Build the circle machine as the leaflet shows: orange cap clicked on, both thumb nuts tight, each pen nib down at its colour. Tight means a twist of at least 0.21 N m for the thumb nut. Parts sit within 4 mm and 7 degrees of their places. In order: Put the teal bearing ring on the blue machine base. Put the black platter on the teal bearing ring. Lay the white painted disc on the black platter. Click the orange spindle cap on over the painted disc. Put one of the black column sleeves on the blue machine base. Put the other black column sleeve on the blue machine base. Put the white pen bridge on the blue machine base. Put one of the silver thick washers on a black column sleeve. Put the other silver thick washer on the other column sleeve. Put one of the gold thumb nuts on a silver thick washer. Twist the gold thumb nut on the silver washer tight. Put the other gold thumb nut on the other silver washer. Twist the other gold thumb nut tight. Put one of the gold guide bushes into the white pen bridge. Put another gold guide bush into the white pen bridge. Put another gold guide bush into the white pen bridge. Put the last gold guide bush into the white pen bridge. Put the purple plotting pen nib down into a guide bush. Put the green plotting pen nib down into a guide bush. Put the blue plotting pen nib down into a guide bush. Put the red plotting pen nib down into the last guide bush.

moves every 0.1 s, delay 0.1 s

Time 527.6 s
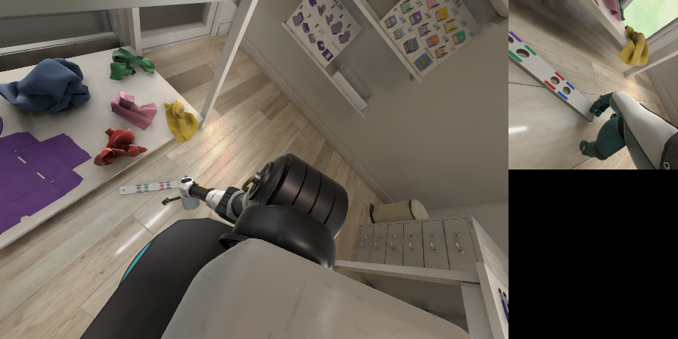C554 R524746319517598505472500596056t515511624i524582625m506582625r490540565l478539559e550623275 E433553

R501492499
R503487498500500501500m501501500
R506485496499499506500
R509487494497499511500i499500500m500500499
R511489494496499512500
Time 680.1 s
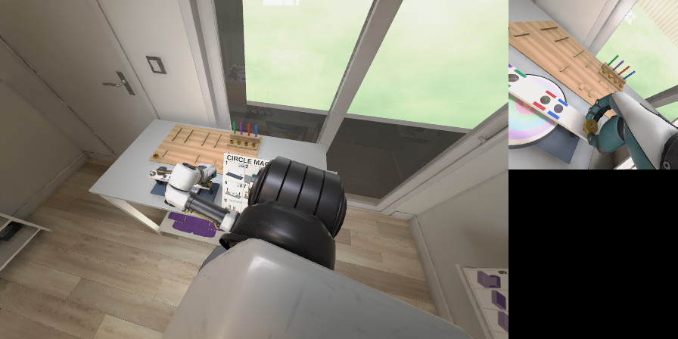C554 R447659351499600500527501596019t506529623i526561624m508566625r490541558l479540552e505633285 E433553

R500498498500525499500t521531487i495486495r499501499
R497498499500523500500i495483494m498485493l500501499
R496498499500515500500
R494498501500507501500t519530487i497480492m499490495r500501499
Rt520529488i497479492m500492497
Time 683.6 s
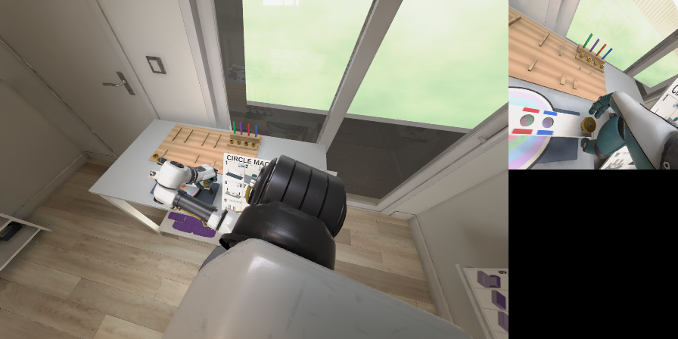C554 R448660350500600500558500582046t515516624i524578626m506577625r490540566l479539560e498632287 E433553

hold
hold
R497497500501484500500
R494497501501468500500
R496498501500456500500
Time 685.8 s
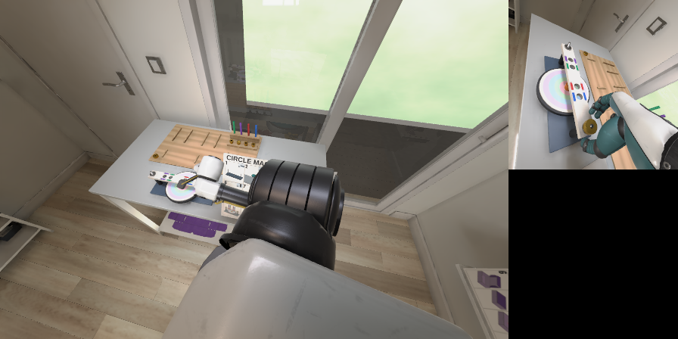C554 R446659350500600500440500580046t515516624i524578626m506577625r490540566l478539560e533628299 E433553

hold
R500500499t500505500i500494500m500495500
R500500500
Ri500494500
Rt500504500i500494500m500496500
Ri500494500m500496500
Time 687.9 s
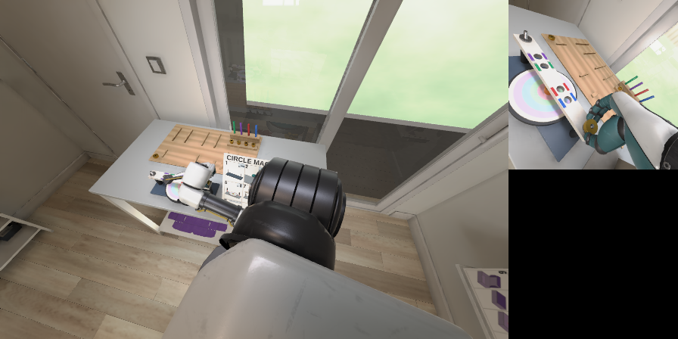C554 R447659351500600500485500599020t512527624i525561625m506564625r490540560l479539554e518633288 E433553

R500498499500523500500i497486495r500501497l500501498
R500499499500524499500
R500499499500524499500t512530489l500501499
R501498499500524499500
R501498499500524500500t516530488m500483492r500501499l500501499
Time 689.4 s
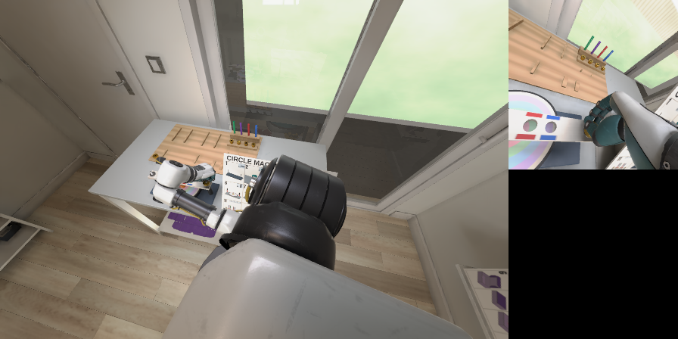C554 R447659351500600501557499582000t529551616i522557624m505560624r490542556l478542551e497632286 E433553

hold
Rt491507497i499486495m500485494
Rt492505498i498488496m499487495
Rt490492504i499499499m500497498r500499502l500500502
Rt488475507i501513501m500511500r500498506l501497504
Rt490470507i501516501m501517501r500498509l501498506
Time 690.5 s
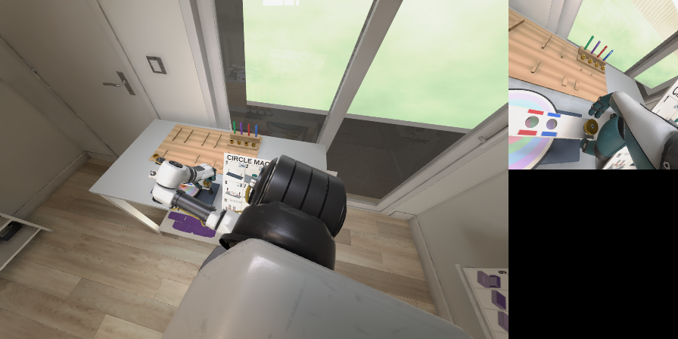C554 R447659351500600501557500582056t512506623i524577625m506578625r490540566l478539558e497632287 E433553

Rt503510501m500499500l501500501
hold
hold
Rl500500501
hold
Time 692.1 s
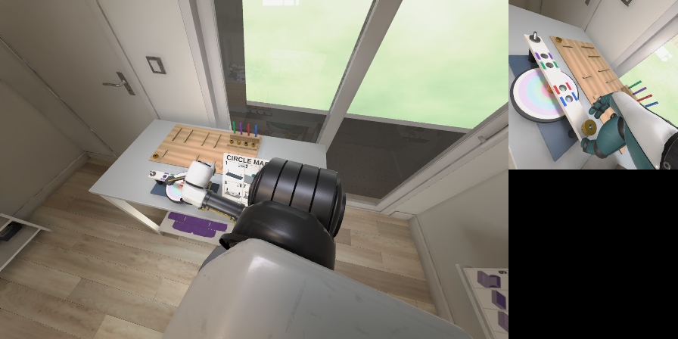C554 R447659351500600500455500589046t514516624i524577625m506577625r490540566l478539560e528630294 E433553

R499499499500480500500
hold
R499498498500498501500
hold
R499499499
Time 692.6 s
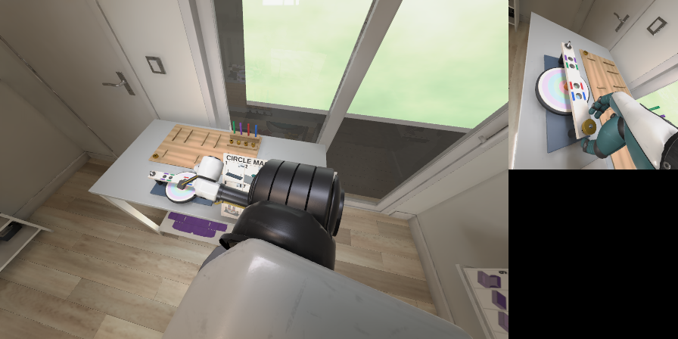C554 R447659350500600500439500579046t514516624i524577625m506577625r490540566l478539560e534628299 E433553

hold
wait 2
R500499499
R500499498
R500499498499500500500
hold
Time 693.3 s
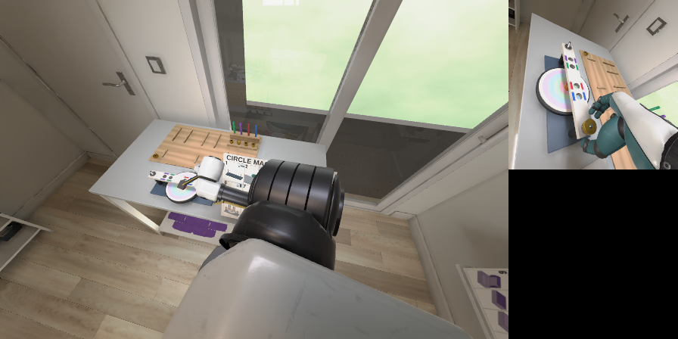C554 R447659350500600500440500580046t514516624i524577625m506577625r490540566l478539560e534627299 E433553

hold
hold
Rt502515500i498494501m497493501
Rt502518500i499491500m497490499
Rt502518499i499490499m498489498
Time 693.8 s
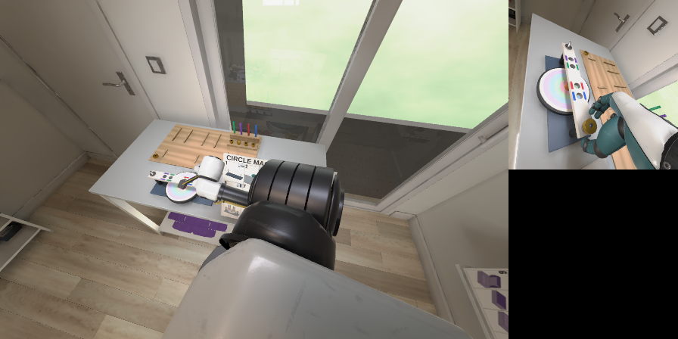C554 R447659350500600499439501580036t515523625i523574626m505574626r490540566l478539560e534627299 E433553

Rt502519498i499489498m500489497
Rt502523495i499490499m500490498
Rt502525493i499491499m501490498
Rt501526493i499489498m501490497
Rt500526492
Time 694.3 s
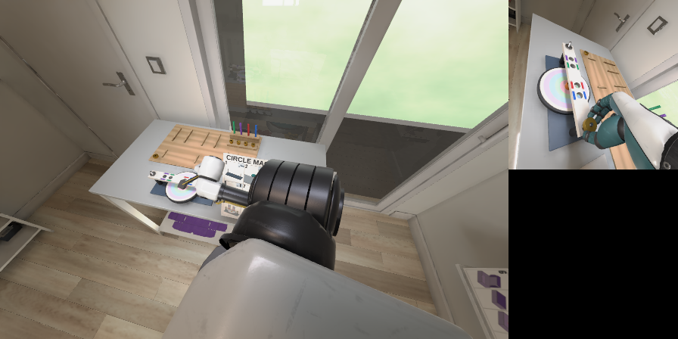C554 R447659350500600499440501580021t515529626i523567626m504564625r490540566l478539560e534627300 E433553

Rt499526492
Rt499527492
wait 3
R499500500
R499500499
R500500498
R500500497
hold
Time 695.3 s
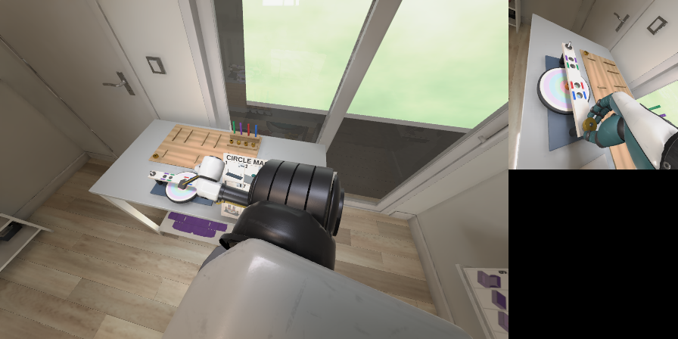C554 R448659350500600499440500580021t514531626i523568626m504565625r490540566l478539560e535627299 E433553

R500500498t500525492i499488497m501489496
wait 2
R498500500t502520494i500491497m502495498r500500499l500500499
R497500502t504532488i499485495m502489496r500500497l500500497
Rt505542481i498480493m501484493l501500497
Ri497481494r500500497
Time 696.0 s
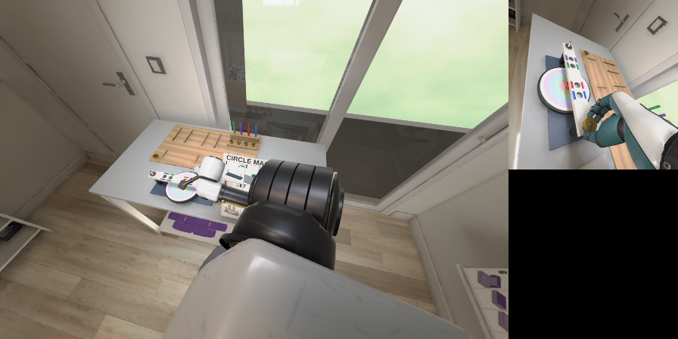C554 R447659350500600499440501580020t515531626i525567626m505565625r490540564l478539557e534627300 E433553

Rr500500497l501501498
Rl501501498
Rm501485494r500500497l500500498
Rr500500497l500500498
hold
Rr500501497l500501498
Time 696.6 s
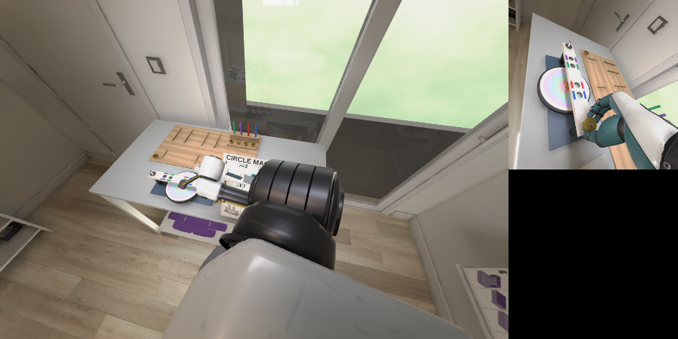C554 R447659350500600499440501580020t515531626i524567626m506565625r490540559l478540553e534627300 E433553

hold
R497500500
R498500498t505542481r500501499l500501499
R500500497
R501500496
R501500496m499483493r500501499l500500499
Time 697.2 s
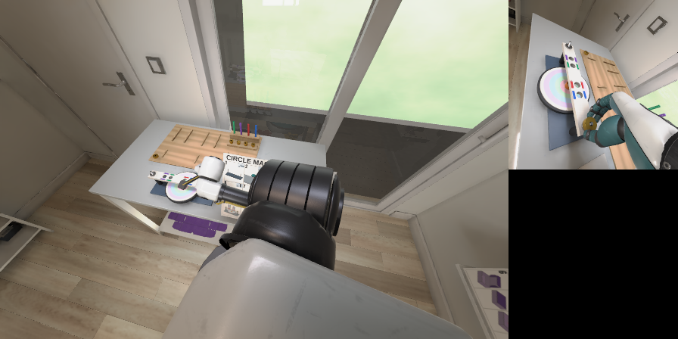C554 R448659349500600499440500580020t515532626i524568626m506567625r490541557l478542551e535627299 E433553

R500500496
hold
hold
R499500498500505499500
R499500498500510499500
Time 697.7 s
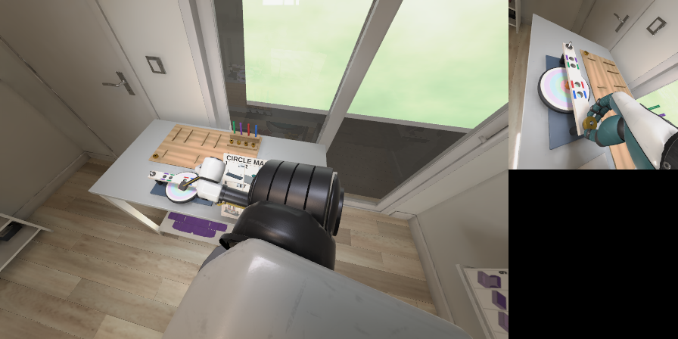C554 R448659349500600500441500581020t515533626i525569626m505567626r490542556l478542551e535628298 E433553

R498500498500515500500
R498500498500517500500t506539482i496478493m501482492r499501500
R498500498500518500500
R498500498499519500500
R498499498499519500500t510538482m500481492
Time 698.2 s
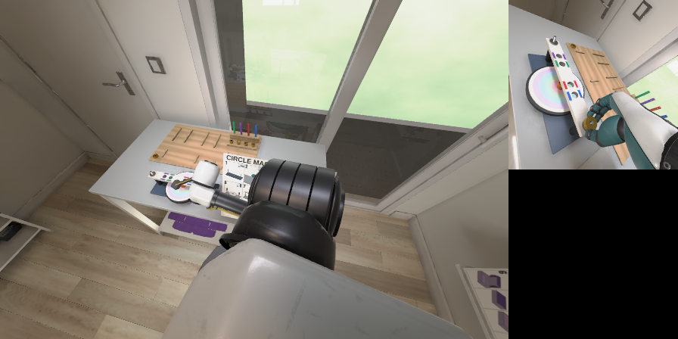C554 R448659349500600500461500592019t511534626i524569626m506567626r489543556l478542551e526632290 E433553

R498499498500519499500
R498499498500519499500t514538482
R498499498500518500500
R498499498500515500500t517538482m498480491
R498499498500510500500
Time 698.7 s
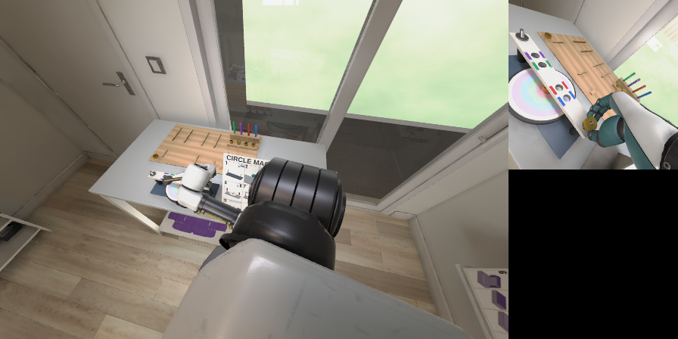C554 R447659349500600500490500599018t507534625i525568626m507567626r489543556l478542551e516634285 E433553

R500499499500498500500t520538482m499480491
hold
Rt521538482i495478493m502484493
hold
Ri496476491
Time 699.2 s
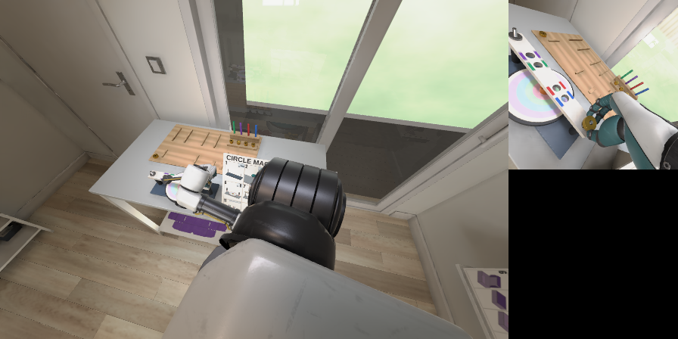C554 R448659349500600500490500599016t512535625i524570627m505562624r489543556l478542551e517633286 E433553

R498499499500500500500
Ri497474491m499489495
hold
Rt514537481i494473490m500496498
R495499500i494471490m501500500
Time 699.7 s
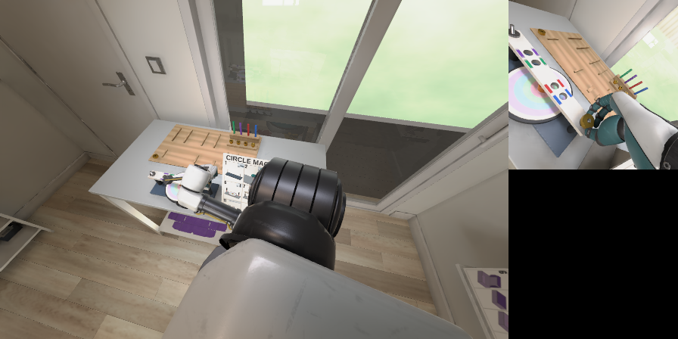C554 R449659349501600500490500599011t515536625i526571627m505555621r489543556l478542551e518633286 E433553

Rt513533484i496479494
Rt506516495i499488497m500499500
Rt500499500i501500500m499500500
Rt500497500i500502500m499502500
Rt500496500i500504500m500504500
Rt501484499i499511499m501515502r500499502l500499501
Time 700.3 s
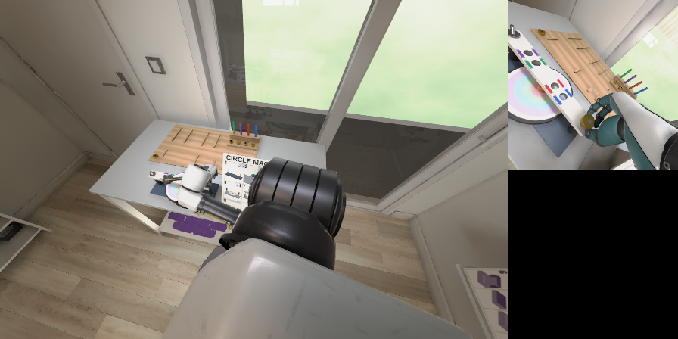C554 R449660349500600500490500599016t514533626i526573627m505556621r489543556l478542551e518633286 E433553

Rt502477498i499511499m501523504r500500504l501498505
Rt501484498i499504499m502526504r500499504l501499504
Rt500495500i499496500r500498506l501498504
Ri499494500m501502501l501499505
Rm500495501r500499504
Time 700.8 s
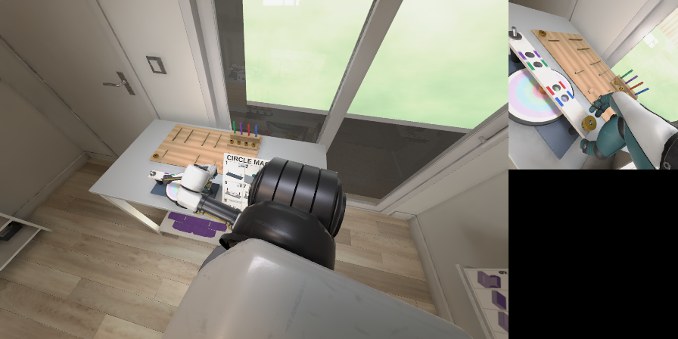C554 R448660349500600500490500599051t515515625i524579626m507583625r490540563l479539557e518633286 E433553

hold
Rr500500502
hold
hold
R495498500t500505500i500494500m500494500
R492496500
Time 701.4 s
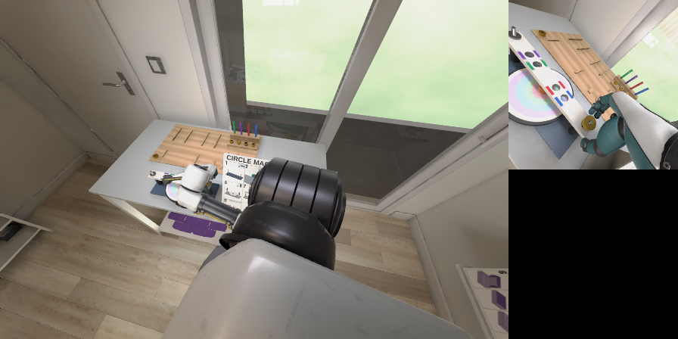C554 R448659349500600500490500599044t515516625i524576626m506576626r490540566l479539559e518633286 E433553

R492496500t500505500i500494500m500494500
Rt500506500i500494500m500494500
Rt500506500i500494500m500494500
R500499499t500506499i500494499m500499499
Rt500506499i500494499
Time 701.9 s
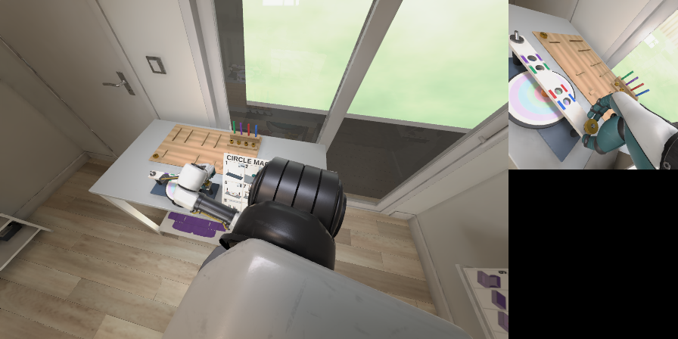C554 R446659349500600500490500599027t515525625i524566626m506569626r490540566l479539559e515633286 E433553

Rt500506500i500494500m500500499
Rt500500499i500501500
Rt501511497i499495498m500493498r500500499l500500499
Rt502523492i498489496m499487496r500500497l500500497
Rt503530488i497484494m499484493l501500497
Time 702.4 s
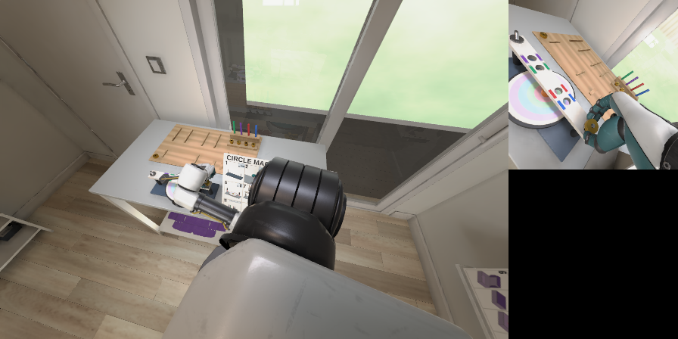C554 R446659349500600500490500599020t516530624i524563625m506568625r490540564l479539557e515634286 E433553

Rm499484494r500500497
Ri498485495m500484494r500500497l501501497
Rt501521493i499489497m500488496r500500498l500500498
Rt500507498i500496499m500496499r500500501l500500501
Rt499499500i499502500m500501500
Rt499497500i499504500m500503500
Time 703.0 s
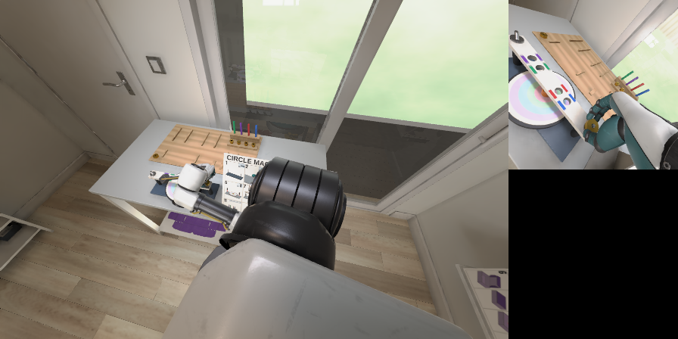C554 R446659349500600500490500599021t517530624i524564625m506569625r490540562l479539556e515633286 E433553

Rt499495500i499505500m500505500
Rt499492500i500508500m500506500r500500502l500500501
Rt498493500m500503500l500500502
Rm501500500r500500502
Rr500500502l500500502
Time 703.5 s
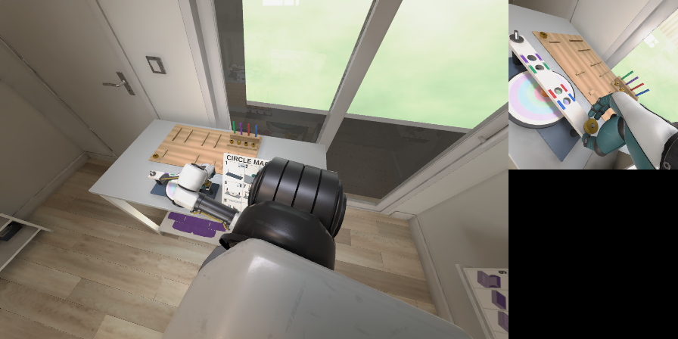C554 R446659349500600500490500599037t515521624i524573625m506574625r490540565l478539558e515633286 E433553

R501499500
R503499500
hold
hold
hold
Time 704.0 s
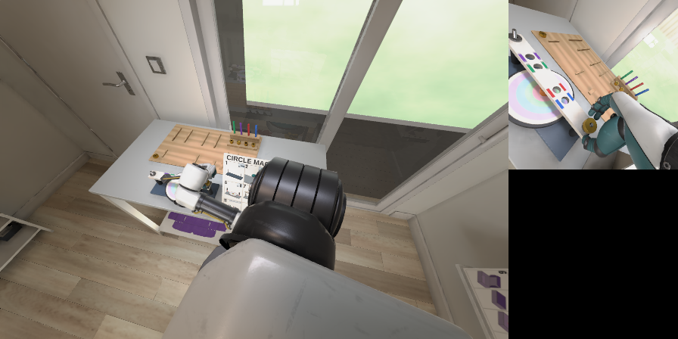C554 R447659350500600500490500599037t515521624i524573625m507573625r490540566l478539560e517633286 E433553

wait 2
Rt502513501i498494501m497494502
Rt501515500i499492500m497490498
Rt502516499i499491499m498489497
Rt502520497i499489498m500488496
Rt502523495i499488497m501488496
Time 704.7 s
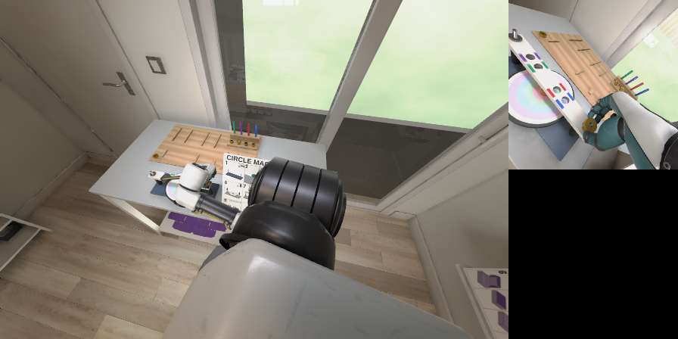C554 R447659350500600500490500599022t516529626i522567626m504565625r490540566l478539560e516633286 E433553

Rt501526493i499487497m501488495
Ri499488496
Rt500526492
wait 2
Rt501516495i500495499m502497499r500500499l501500499
Rt503525492i500491498m502493498r500500497l501500497
Rt504533487i499487496m502489495
Rt504535485i498485495m500486494r500500497l501500497
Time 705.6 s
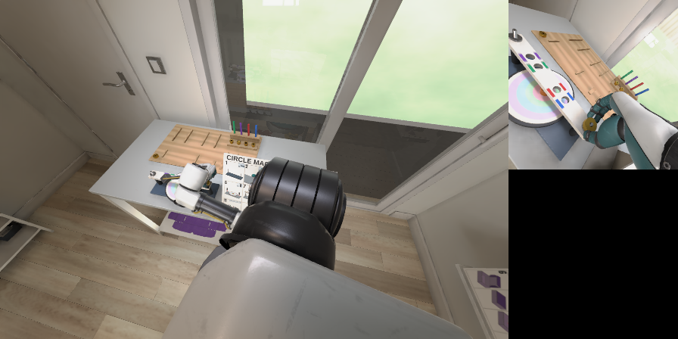C554 R447659350500600500490500599021t515531626i524567626m506566625r490540563l479539557e516633287 E433553

Rt504537484i497483495m500484493r500500497l501501498
Rt504538483i497483494l501501498
Rm500484493r500500497l500500498
Rl500500498
Rt505538483r500501497l500500498
hold
Rr500501498l500501498
R499499500500501501500
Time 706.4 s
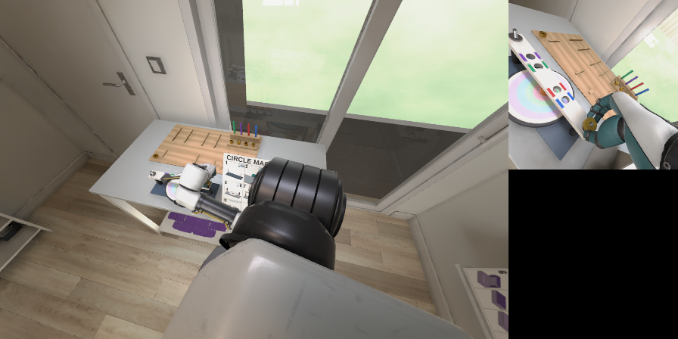C554 R447659350500600499490501599020t515531626i524567625m505566625r490541558l479540552e516633287 E433553

R499499499500505501500
R499498497500510500500r500501499l500501499
R498499497501514500500
R498499497501514500500
R498498498500510500500t508537483m500482492r499501499
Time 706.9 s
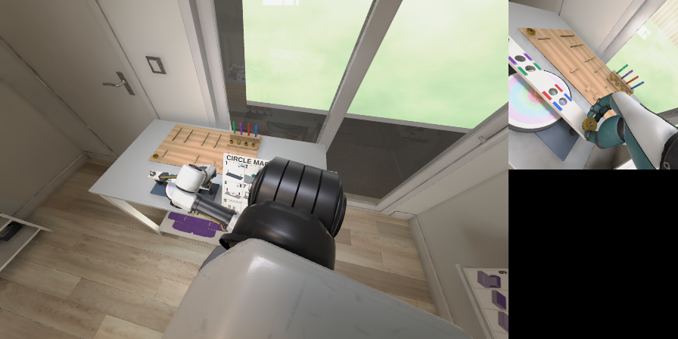C554 R447659349499600500507500600020t512532625i524568625m505567625r490542556l478542551e512634284 E433553

hold
hold
hold
R498498498500506500500t510536484i497481494r500501500
R498498498500511500500
R498498498500510500500
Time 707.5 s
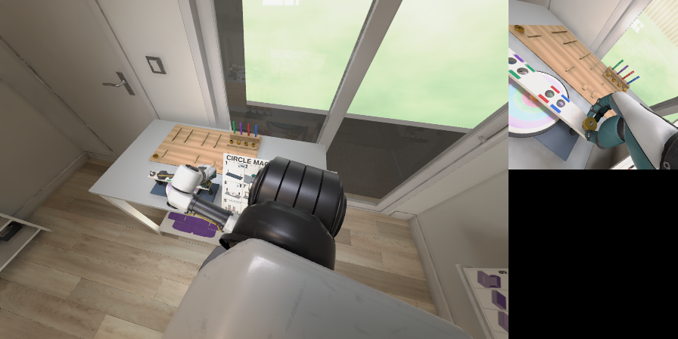C554 R447659349500600500513500599020t512533625i524568625m506567625r490543556l478542551e509634283 E433553

Rt512536484
hold
hold
R498498499500506500500t514536484m499481492
R497498499500511500500
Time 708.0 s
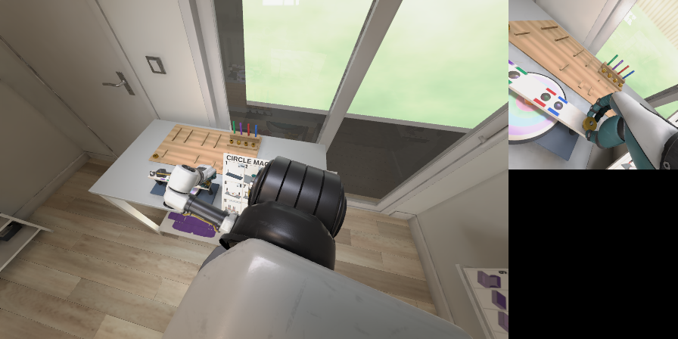C554 R447659349500600500521500598019t512533625i525568626m506567625r490543556l478542551e507634283 E433553

R497498499500510500500
hold
hold
hold
R499499499500507501500
R499499499500512501500
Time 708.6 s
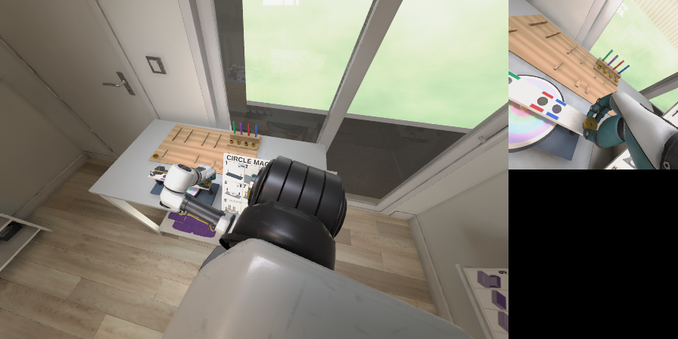C554 R447659349500600500529500596019t517533625i525568625m504567625r490543556l478542551e504633284 E433553

R498499499500510500500
hold
R499499499500502500500
hold
hold
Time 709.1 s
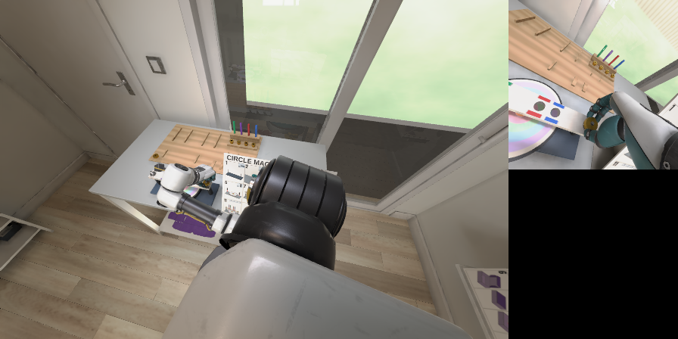C554 R446659349499600500539501592019t515533625i525567625m504568625r490543556l478542551e502633284 E433553

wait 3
Rt506519494i498490497m501489496
Rt500501500i500499500m500499500
Rt500498500i500502500m500502500
Rt501496500i500504500m499504500
Rt501486499i500510500m500510500r500499502l500499501
Rt501482498i500515499m501515499r500500504l501497503
R500498499t500488499i499509500m502508500r500499504l501498505
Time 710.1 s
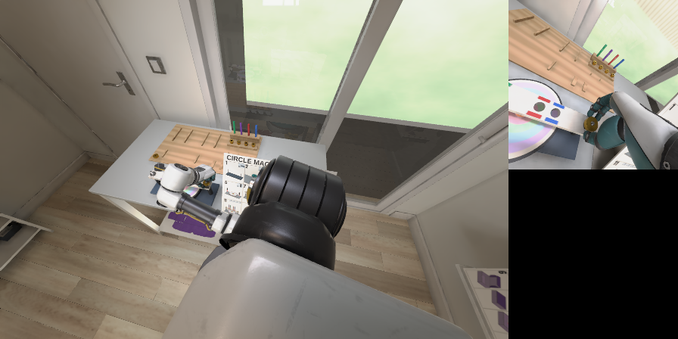C554 R446659349499600500539501592043t515520625i525578625m504579626r490542558l478540552e502633284 E433553

Rt500496500i499500500m502499500r500497504
Rt500501500r500498504l500500502
Ri499496500m501496500r500499505l500501503
hold
hold
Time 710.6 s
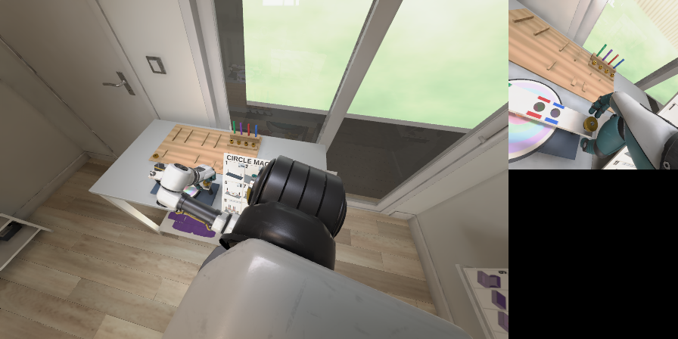C554 R447659349499600500539501592046t515516624i524578625m506578626r490540565l478540558e502633284 E433553

R500498499r500500501l500500501
R500496499
R500487499
R499479501500498500500l501499501
R493480509501493500500
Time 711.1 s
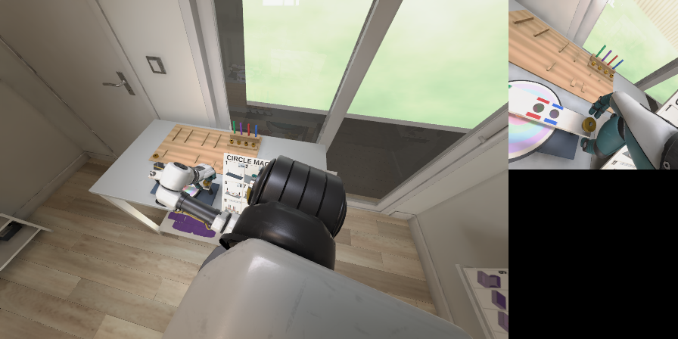C554 R446654349499600500538501593046t515516624i524577625m506578626r490540566l479539559e501633285 E433553

R486488519500487499500
R480494529500482499500
R476496534500481500500
R477498532501483501500
R481499525501486501500
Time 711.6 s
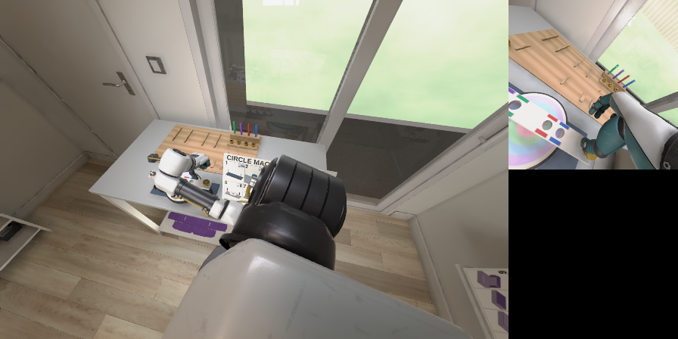C554 R438652362500600500514500599046t515516624i524577625m506578626r490540566l479539559e499630296 E433553

R489500514500491500500
hold
hold
R500498498
R500498499
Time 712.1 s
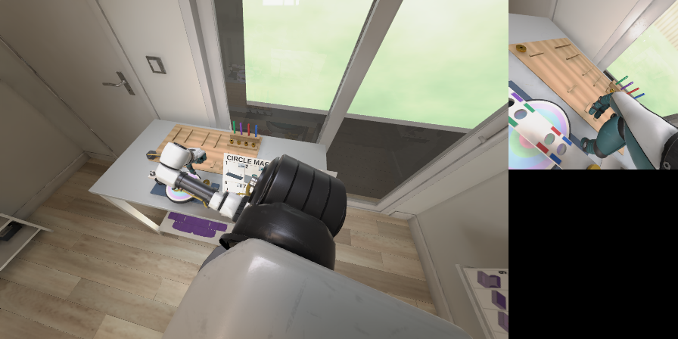C554 R435653366500600499506501600046t515516624i524577625m506578626r490540566l479539559e498629300 E433553

B501501499
B506502498
B512505497
B519507495
B526510493
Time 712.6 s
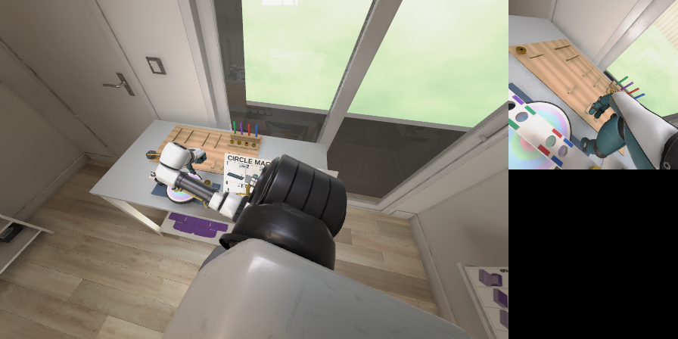C554 R434652366500600500506500600046t515516624i524577625m506578626r490540566l479539559e498629300 E433553

B532512491
B536515490
B541516489
B545517488
B547518487
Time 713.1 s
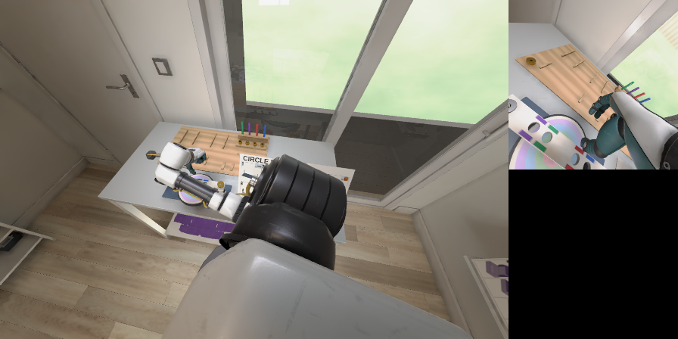C554 R435652366500600500506500600046t515516624i524577625m506578626r490540566l479539559e500629300 E433553

B549519486
B551520485
B553520485
B552520486
B550519487
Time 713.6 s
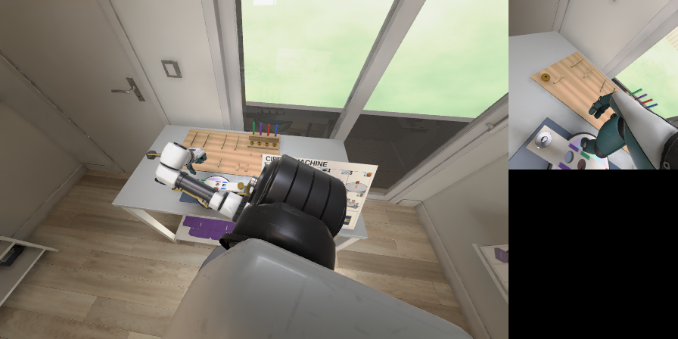C554 R435652366500600500506500600046t515516624i524577625m506578626r490540566l479539559e498629300 E433553

B548518487
B544517487
B540516488
B536514490
B531512492
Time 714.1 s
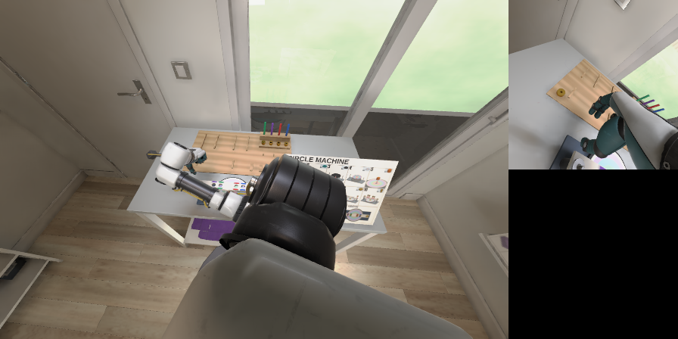C554 R435653366500600500506500600046t515516624i524577625m506578626r490540566l479539559e499629300 E433553

B525510493
B518507495
B512504497
hold
hold
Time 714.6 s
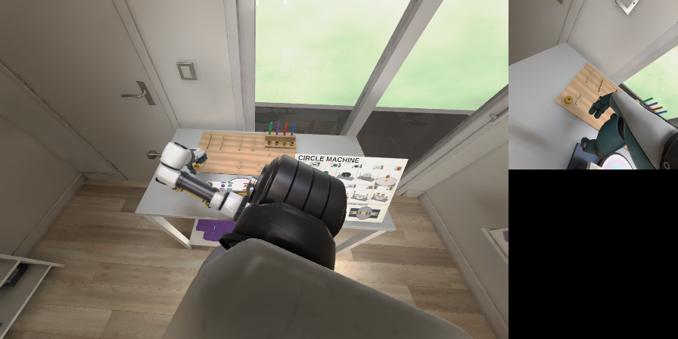C554 R436653366500600499506501600046t515516624i524577625m506578626r490540566l479539559e500629300 E433553

hold
hold
hold
hold
hold
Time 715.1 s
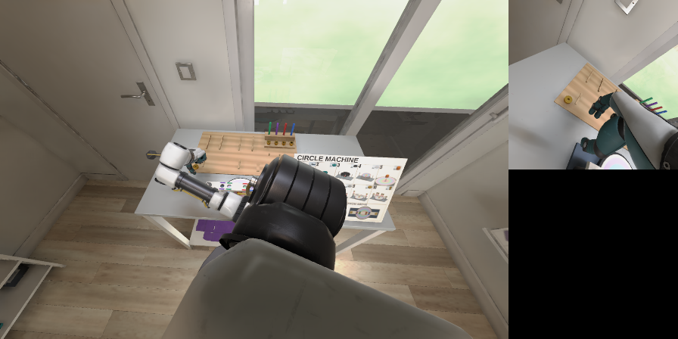C554 R435652366500600500506500600046t515516624i524577625m506578626r490540566l479539559e498629300 E433553

hold
hold
R494501510500495500500
R487505521500489500500
R482512530501484500500
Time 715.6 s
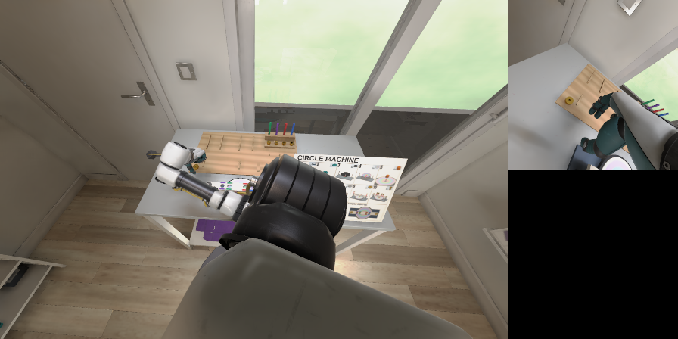C554 R432654371500600499497501600046t515516624i524577625m506578626r490540566l479539559e497627303 E433553

R482519530501481501500
R484524528501479501500
R487525524500479501500
R489524521501479500500
R490522520501479500500
